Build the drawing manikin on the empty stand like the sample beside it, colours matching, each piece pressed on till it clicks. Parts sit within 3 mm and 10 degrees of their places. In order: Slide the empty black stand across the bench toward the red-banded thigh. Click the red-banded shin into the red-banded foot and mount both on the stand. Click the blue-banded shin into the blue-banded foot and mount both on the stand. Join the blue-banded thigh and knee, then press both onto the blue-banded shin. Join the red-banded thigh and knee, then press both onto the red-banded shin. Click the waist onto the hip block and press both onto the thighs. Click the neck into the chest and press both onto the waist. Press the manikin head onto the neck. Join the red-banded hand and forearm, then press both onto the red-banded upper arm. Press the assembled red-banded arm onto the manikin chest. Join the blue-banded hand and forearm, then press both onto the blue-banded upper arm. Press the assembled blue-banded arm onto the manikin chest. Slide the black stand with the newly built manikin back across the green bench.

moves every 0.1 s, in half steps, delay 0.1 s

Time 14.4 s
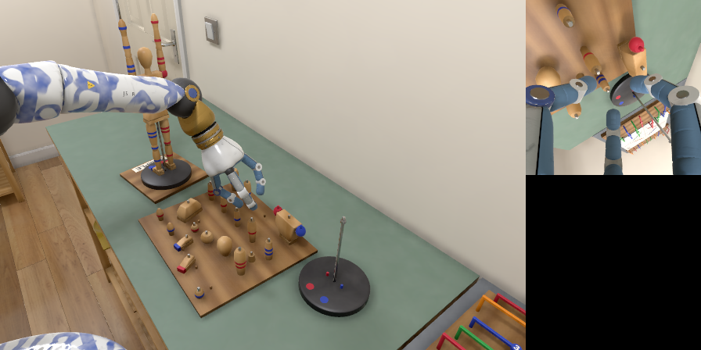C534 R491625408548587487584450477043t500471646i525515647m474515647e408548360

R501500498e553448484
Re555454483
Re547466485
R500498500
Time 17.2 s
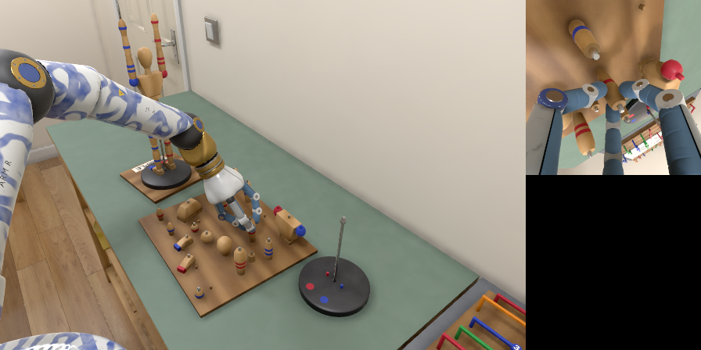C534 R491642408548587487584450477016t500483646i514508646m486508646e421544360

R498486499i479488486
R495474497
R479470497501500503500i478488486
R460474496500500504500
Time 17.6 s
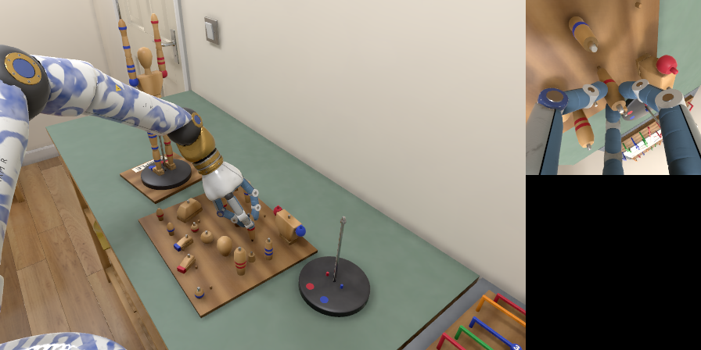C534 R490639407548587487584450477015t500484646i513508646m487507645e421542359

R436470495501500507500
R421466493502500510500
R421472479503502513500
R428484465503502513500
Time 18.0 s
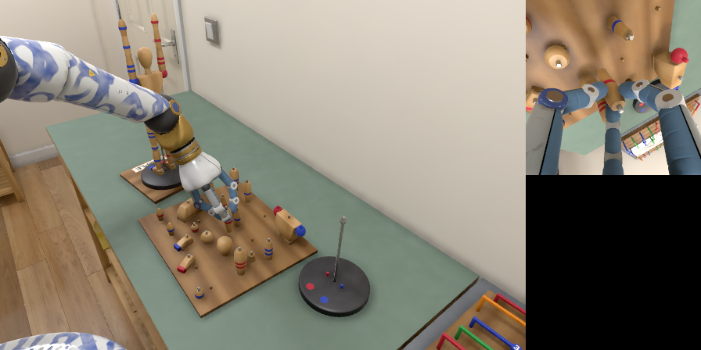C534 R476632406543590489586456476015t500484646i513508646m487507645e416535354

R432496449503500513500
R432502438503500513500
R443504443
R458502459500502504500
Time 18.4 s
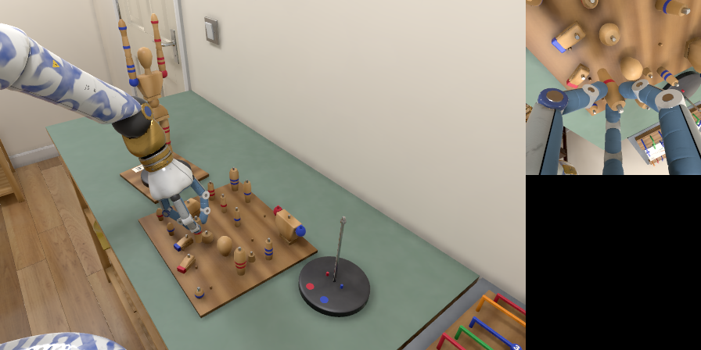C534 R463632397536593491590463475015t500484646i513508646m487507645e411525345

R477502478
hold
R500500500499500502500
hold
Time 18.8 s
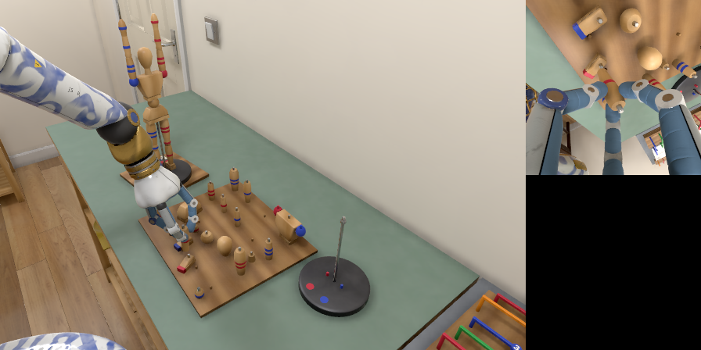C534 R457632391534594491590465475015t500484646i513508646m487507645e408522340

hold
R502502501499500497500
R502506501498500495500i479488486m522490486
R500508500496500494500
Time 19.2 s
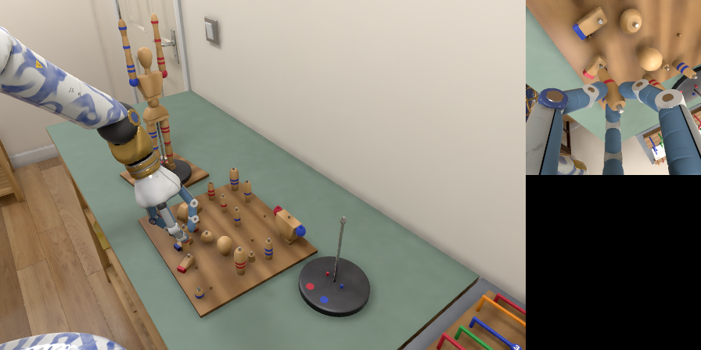C534 R458633391535593490590464475015t500484646i513508646m487507645e408522341

R500508500496500494500
R500510500
R500512500
R501510498
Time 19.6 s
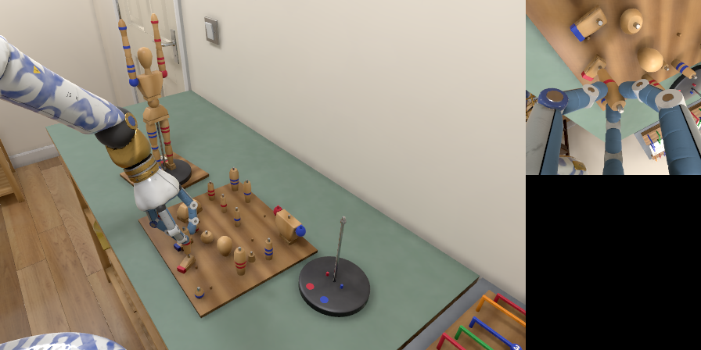C534 R457635391538592489589460476015t500484646i513508646m487508645e406525343

R501506498
R498504499
R500506500
R500506500
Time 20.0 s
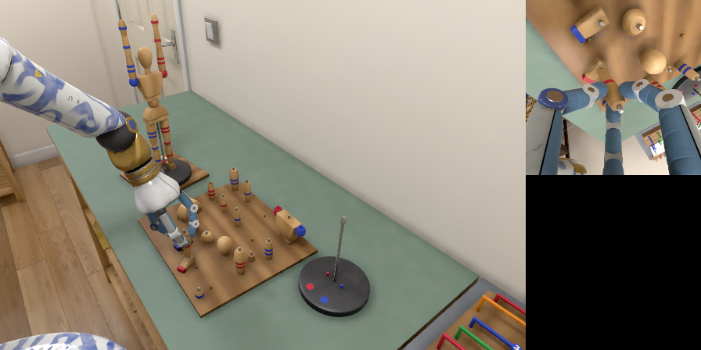C534 R458636391538592489589460476015t500484646i513508646m487508645e406525343

R500506500
hold
hold
hold
R501510498
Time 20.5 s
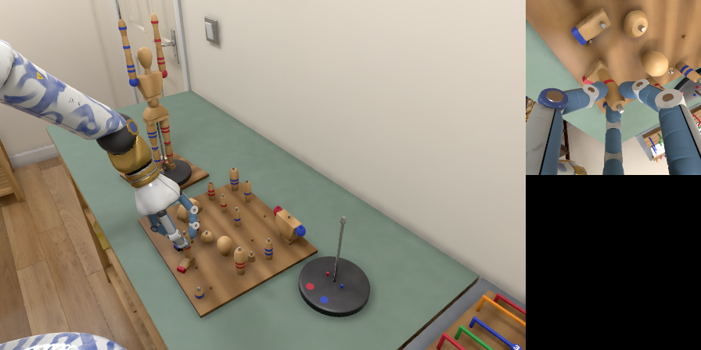C534 R457637391538592489589460476015t500484646i513508646m487508645e406526344

R501522498
R500524500
R500524500t500516491i477486484m523487485
Rt500517491i474483482m525483482
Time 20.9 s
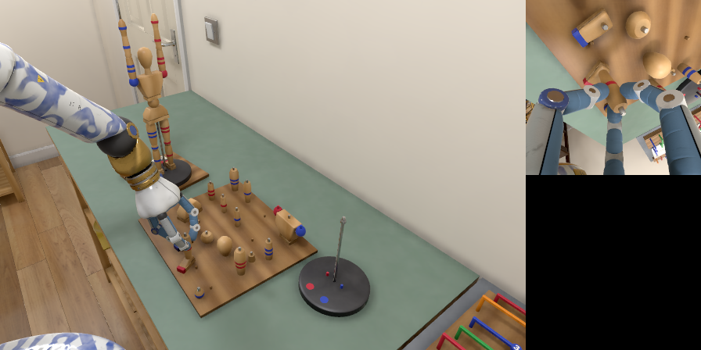C534 R457639391538592489588460476015t500487644i513510645m487510645e406527345

Rt500517490i472481479m527481479
R503500499t500517490m527480479
R503484499
R503478499t500518490
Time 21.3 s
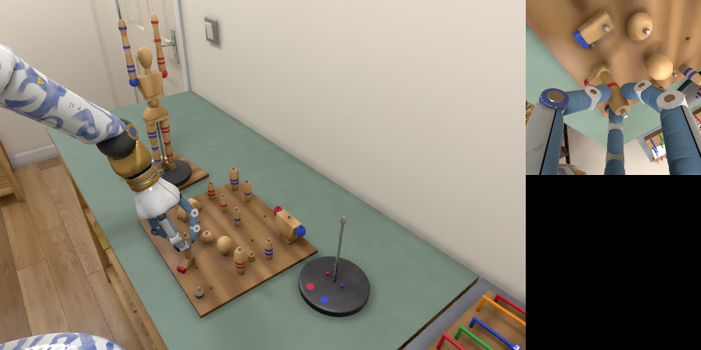C534 R457639391538592489589460476014t500488643i513510645m487511645e405527345

R501474498t500520488i472483479m528483479
R500480500
R500488500
hold
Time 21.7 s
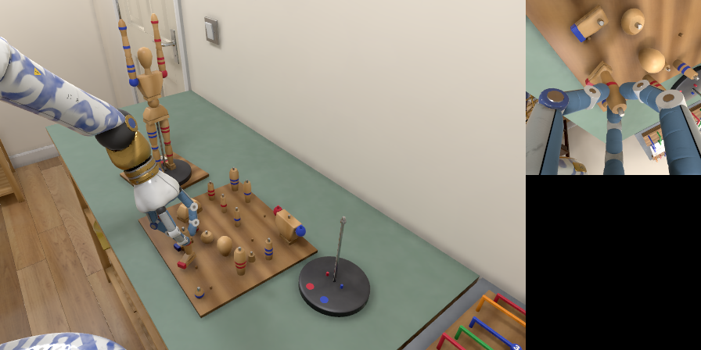C534 R457635391538592489589461476014t500486644i513509645m487509645e406525343

R500498500
hold
hold
R521486497500502500500
R543472494500504500500
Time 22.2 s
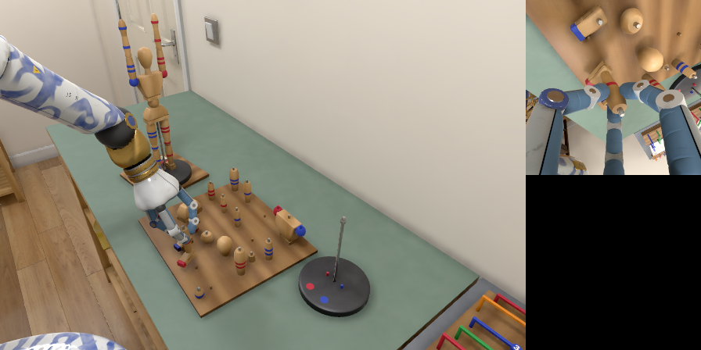C534 R457634391538592489589460476014t500486644i513509645m487509645e406525342

R568454493501508503500
R582444491501512503500
R593440492501516503500t500521487i473483480m528484480
R597446489500518500500
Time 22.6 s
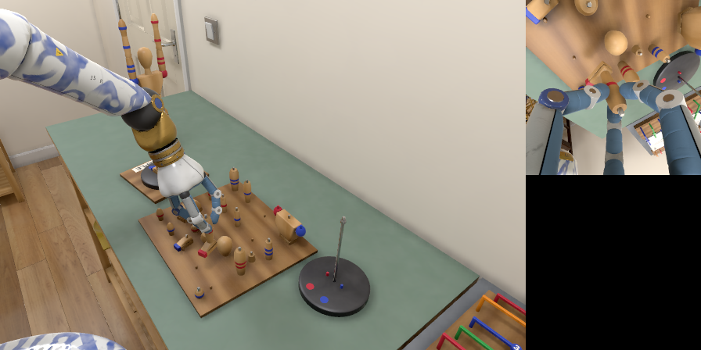C534 R472624390536592487587462469014t500486644i513509645m487509645e413521341

R597462488500518500500
R599482484501518503500
R603506481501518503500
R605522480502520501500
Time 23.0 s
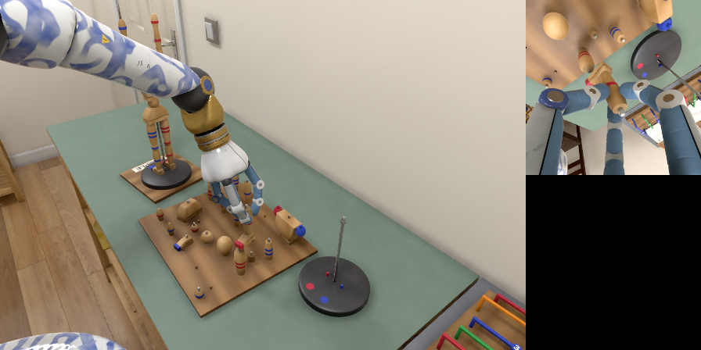C534 R493618387532593482583464458014t500487644i513509645m487509645e425521343

R605532480502520501500
R605536480502518501500
R605536482502516501500
R602532483502514501500
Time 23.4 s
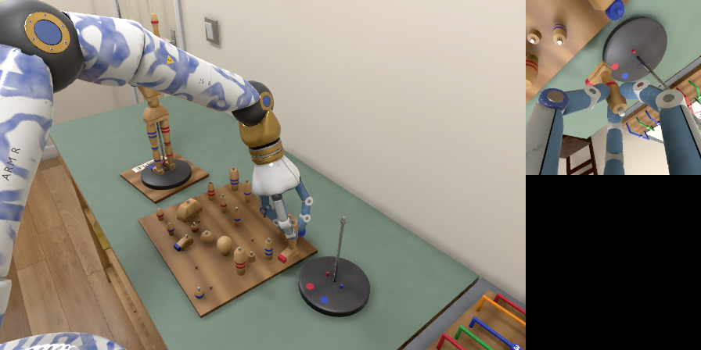C534 R515625383528594478577465446014t500487644i513509645m487509645e439529350

R583526485502510501500
R560520487503506499500
R529510494
R510502498
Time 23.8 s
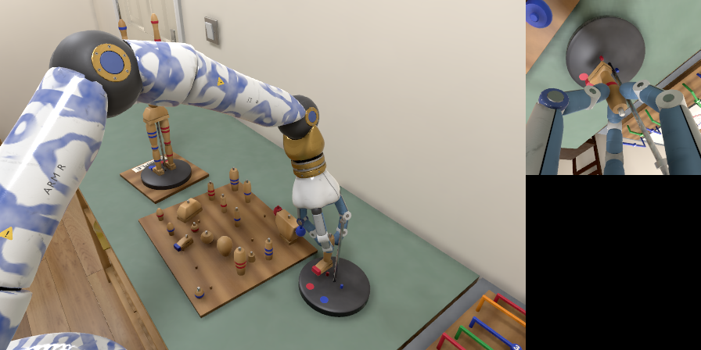C534 R531630380526594478573466441014t500487644i513509645m487510645e453537352

hold
hold
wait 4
R499510502i474484481m527484481
R498518504
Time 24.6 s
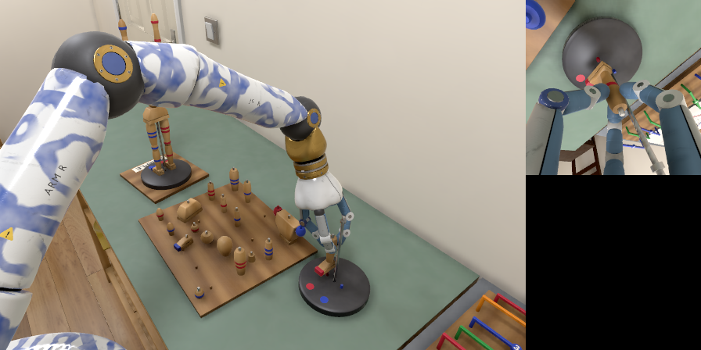C534 R531630380526594478573466441014t500487644i513509645m487510645e454537352

R498522504
R499518502
hold
hold
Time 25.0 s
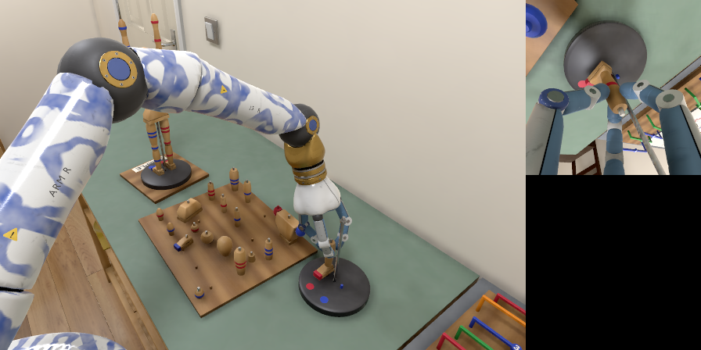C534 R531634381526594478573466441014t500487644i513509645m487510645e454539354

hold
R501502498
R501504498
R501506498
R500506500
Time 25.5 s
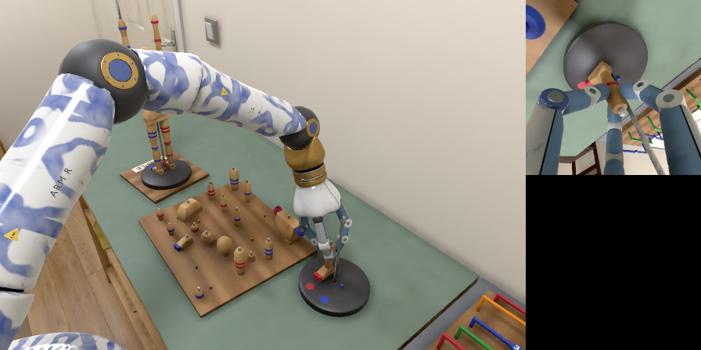C534 R531635381526594478573466441014t500487644i513509645m487510645e454540354

R500506500
R500504500
hold
hold
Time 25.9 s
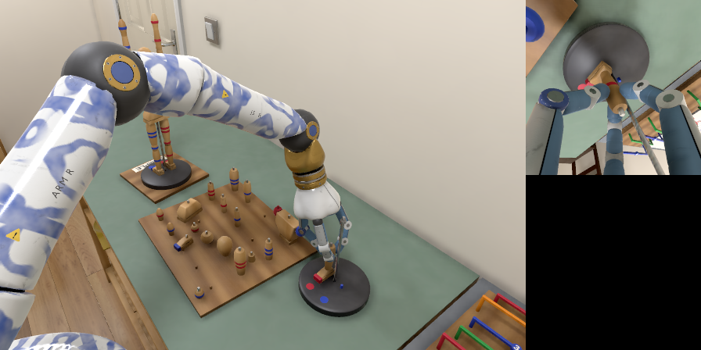C534 R531636381526594478573466441014t500487644i513509645m487510645e454540354

R500500500
hold
R500502500
R500512500t500522486
R500522500
R498524499
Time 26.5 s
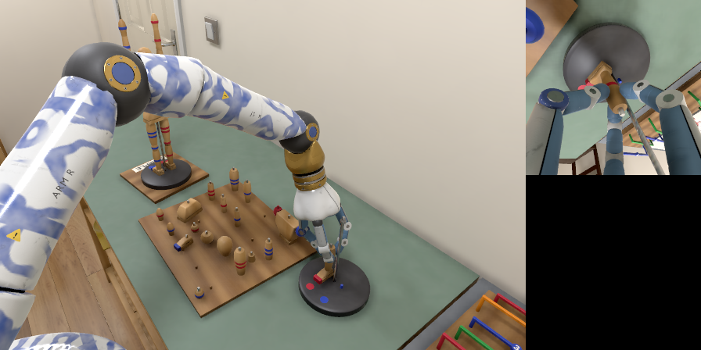C534 R531637381526594478573466441014t500487643i513509645m487510645e454541354

R498528499
Rt500517491i472481479m527480479
R501524498
hold
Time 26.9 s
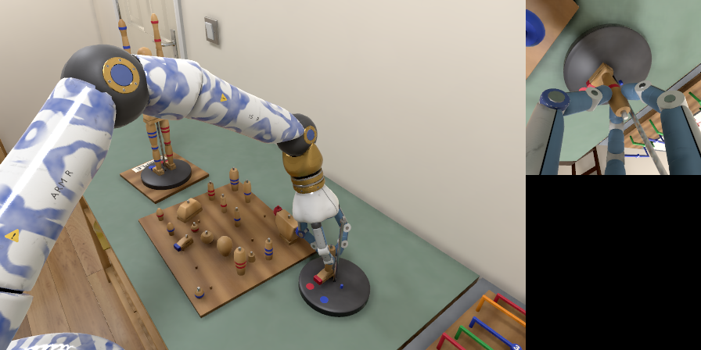C534 R531638381527594478573465441014t500489642i513511645m487512645e454542355

hold
R501510498
R503498499
R503496499
R501494498
R501494498i473483480m527482480
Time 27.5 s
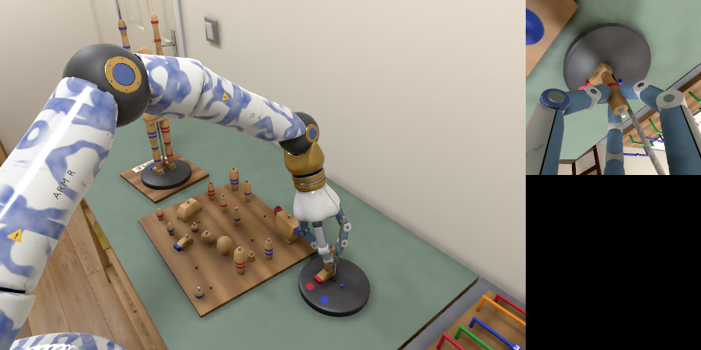C534 R531637381526594478573466441014t500488644i513509646m487510646e454541354

R500494500t500518490i474484481m526483481
Rt500517490i475485482m525484482
Rt500516491i476486483m524485483
Rt500512494i482489489m518489489
Rt500504498i494496497m506496497
Rt500499500i501500500m499500500
Rt500499500i501501500m499501500
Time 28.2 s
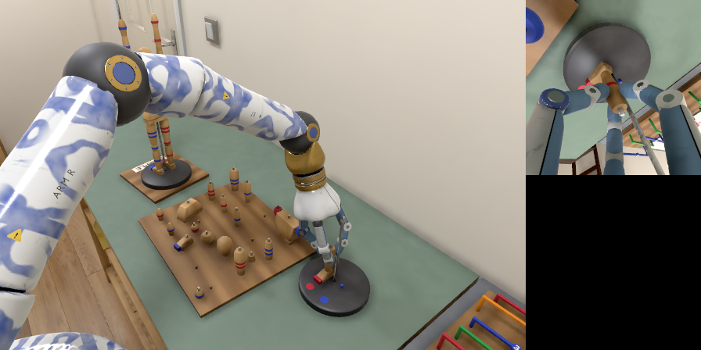C534 R531637381526594478573466441016t500486645i514509646m486510647e455541354

Rt500499499i501501499m499501499
Rt500499499i501501499m499501499
Rt500495500i504503499m496502499
Rt500493501i505502500m495502500
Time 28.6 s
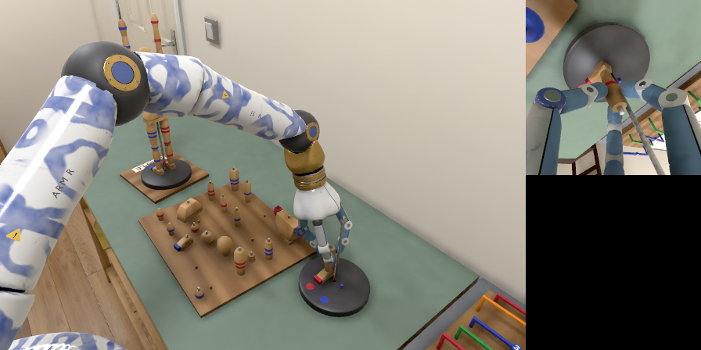C534 R531636381526594478573466441020t500484644i516510646m484511646e454540354

Rt500494502i504502501m496501501
hold
R500496500t500498501
R500478500i501500500m499499500
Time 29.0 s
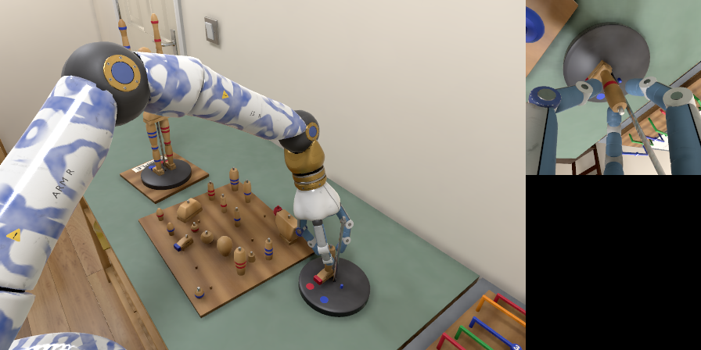C534 R531636381526594478573466441031t500477646i520512646m480513647e454541354

R500458500
R501446498
R499446502499502502500
R487464518501512507500
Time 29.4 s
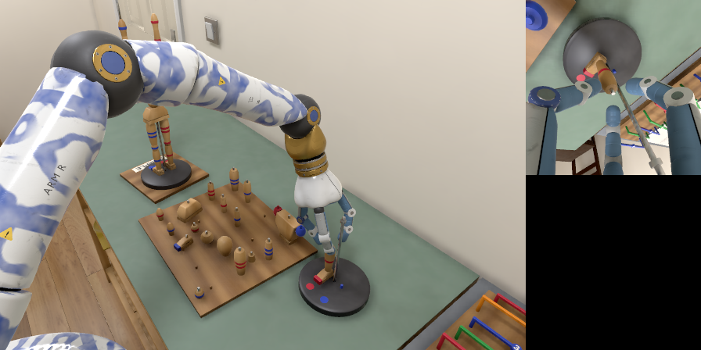C534 R531629381526594478573466441032t500476646i521512646m479512647e453537352

R475484537500522513500
R465498552500528518500
R458504558502532519500
R458506558505534518500
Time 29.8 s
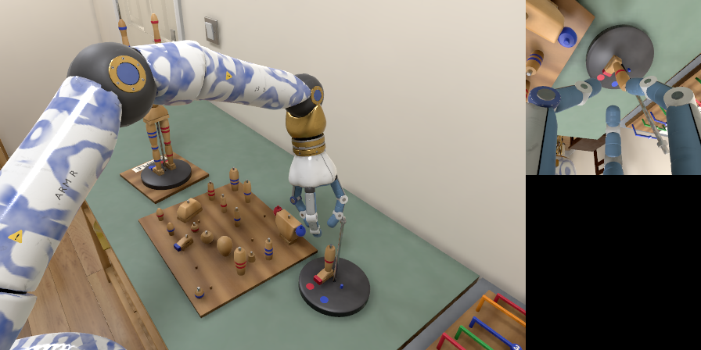C534 R525624389513596475566473430032t500476646i521512646m479512647e456540353

R460508554506534519500
R465508549508532520500
R465508548508532520500
R466506546510534521500
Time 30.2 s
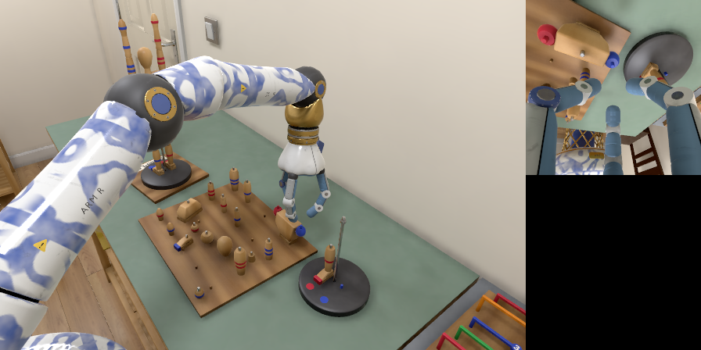C534 R516625400495597478550484415032t500476646i521512646m479512647e463550356

R466506546511534519500
R468506547512534517500
R467506549514534518500
R466506550514534516500
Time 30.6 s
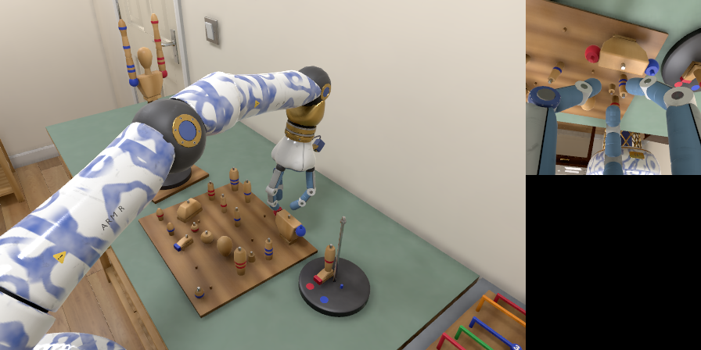C534 R509626410478597489529495404032t500476646i521512646m479512647e469559356

R466504550515534514500
R465502552515534514500
R467502553516534512500
R466504555518534513500
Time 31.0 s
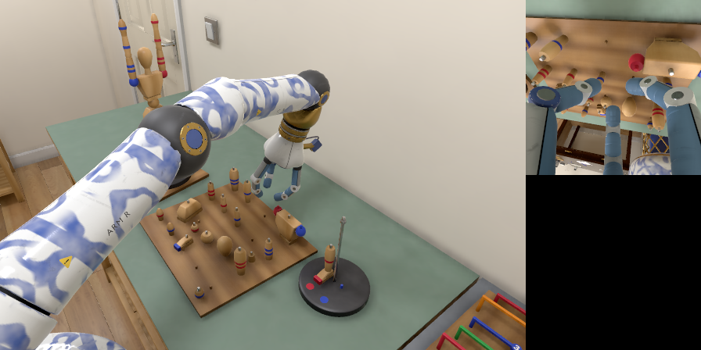C534 R501627421467594505505507400032t500476646i521512646m479512647e471561355

R465504558519534511500
R463504562518532509500
R461502566519532507500
R463502562517528506500
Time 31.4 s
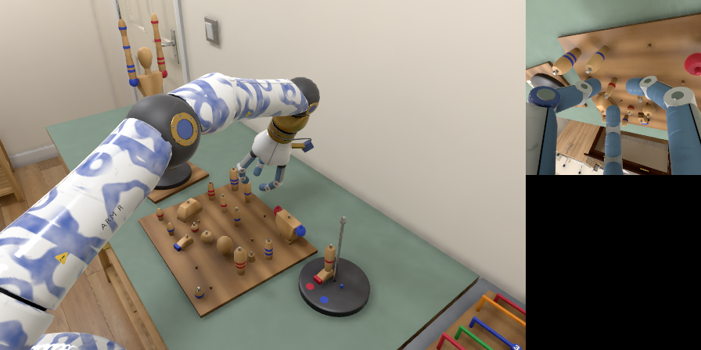C534 R494628434464590524481518404032t500476646i521512646m479512647e467557356

R470502552512520503500
R483502530506510501500
R492500512504504500500
hold
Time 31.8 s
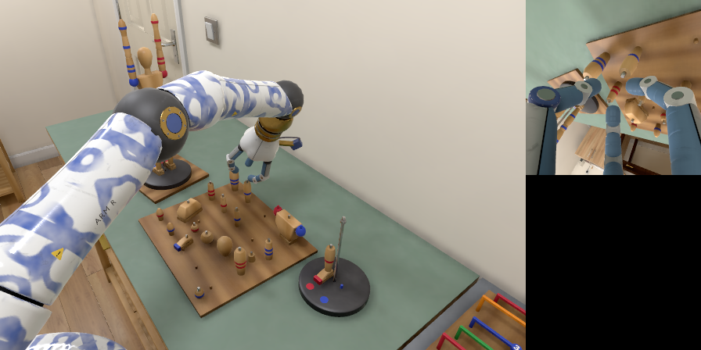C534 R488628444465587535468524408032t500476646i521512646m479512647e464556357

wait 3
R501500498
hold
R501500498
hold
hold
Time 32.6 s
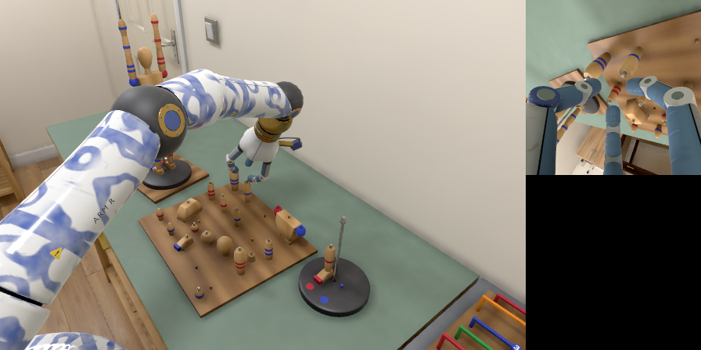C534 R488628443465587536468525409032t500476646i521512646m479512647e463555357

hold
R504506500
R506516501
R506532501
R503542499
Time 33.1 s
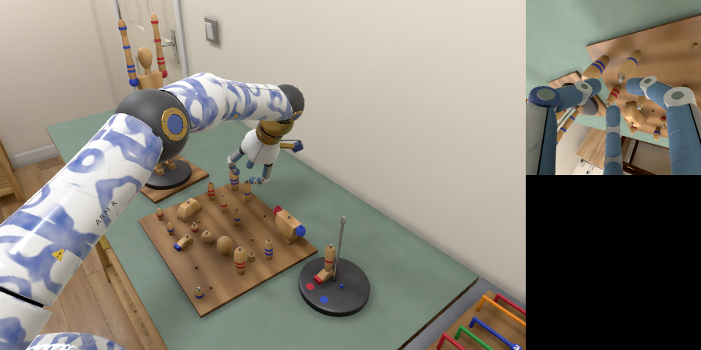C534 R489631443465587536468525409032t500476646i521512646m479512647e464556357

R500544500
R500540500e497524510
R500530500
R500520500
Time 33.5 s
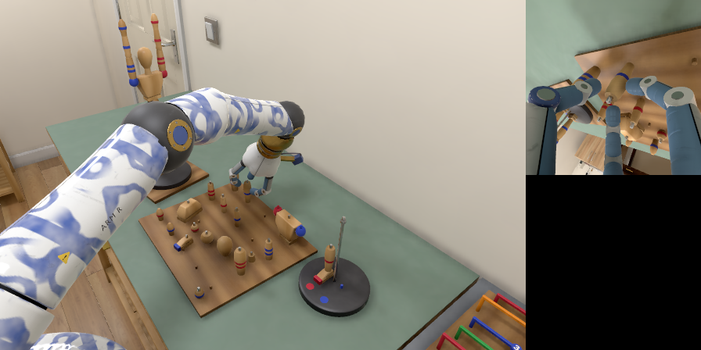C534 R489639443465587536468525409032t500476646i521512646m479512647e465561359

R501510498
hold
hold
R500498500
Rt500502500i498499500m503499500
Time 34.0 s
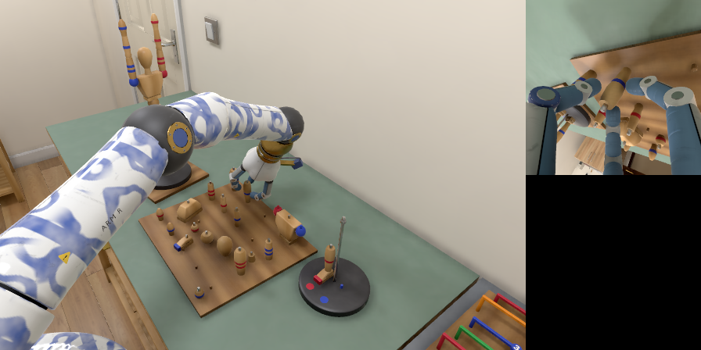C534 R489641443465587536468525409032t500476646i521512646m479512647e464562359

Rt500504500i496498500m505498500
hold
Rt500504500i496498500m505497500
Rt500504500i496497500
Rt500500501i500499500m501499499
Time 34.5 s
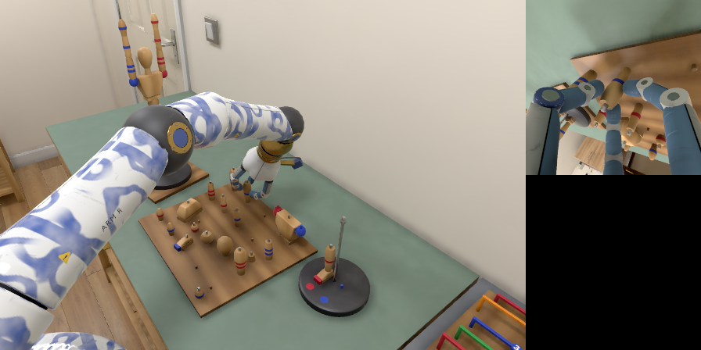C534 R489641443465587536468525409023t500480646i517510646m484510647e464562359

Rt500507497i491494495m510494495
Rt500516492i480489488m521488487
R500498500t500523486i472485480m527484480
R499486497t500522487m526484480
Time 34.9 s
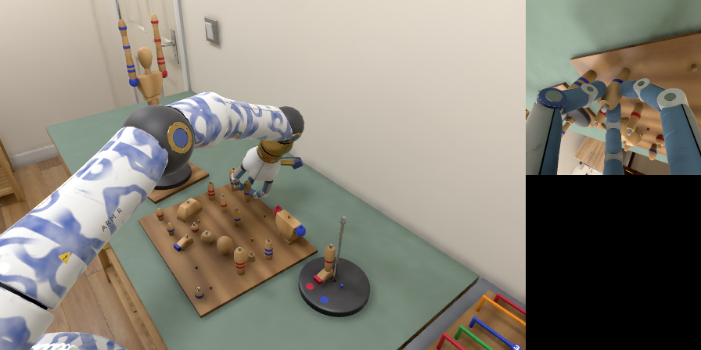C534 R489641443465587536468525409016t500483646i514508645m487508646e464562359

R495472493t500521488
R483468472498498499500t500521488i473485481m527484480
R471472446495496496500
R456472423494492495500i473484480
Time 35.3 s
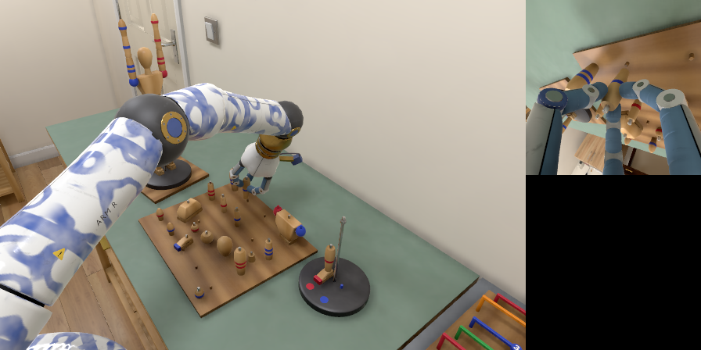C534 R489638442465587536468525409015t500484645i513508645m487507645e462556358

R441470411492490494500
R425478412490490493500
R414488417491490491500
R410496420491490491500
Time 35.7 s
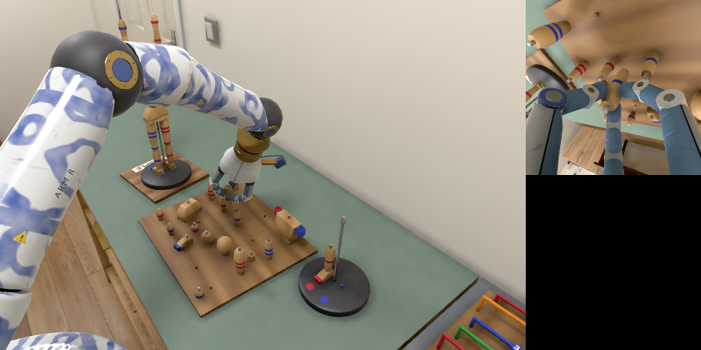C534 R477632424468590530475523406015t500484645i513508645m487507645e451535352

R413498424491490491500
R427500435492492494500
R445502453
R470502474
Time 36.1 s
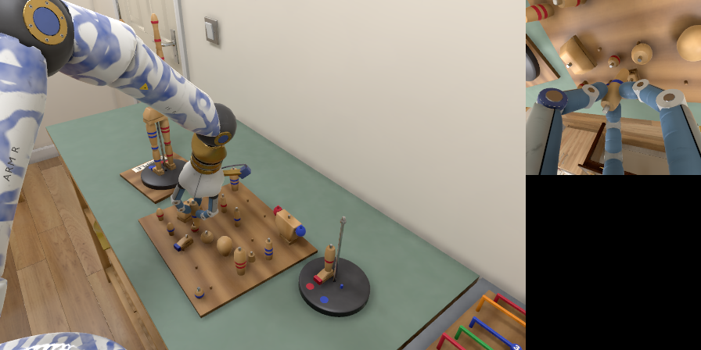C534 R461632410472593525481520404015t500484645i513508645m487507645e440522343

R489500490498498499500
R498500499
hold
hold
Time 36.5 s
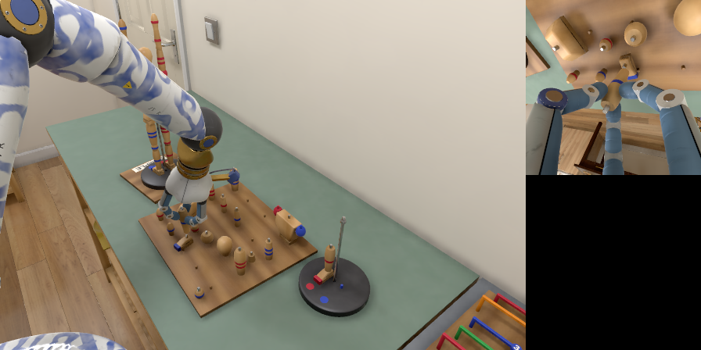C534 R456632405473593523483519403015t500484645i513508645m487507645e438519341

hold
R500502500501500503500
R500506500502500505500
R499508502503500508500
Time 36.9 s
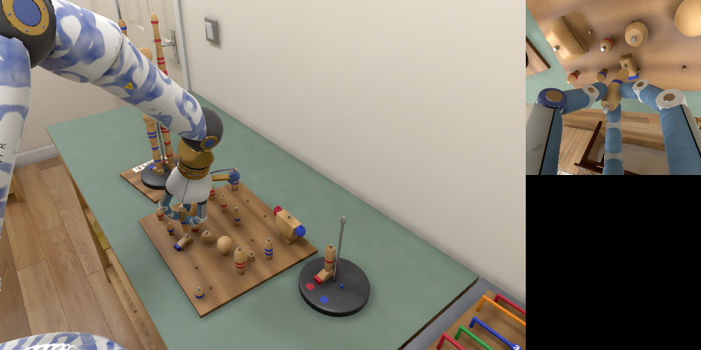C534 R456632405471593523483519403015t500484645i513508645m487507645e438520341

R497508501504500506500
R500510500503500504500
R498510499
R500510500
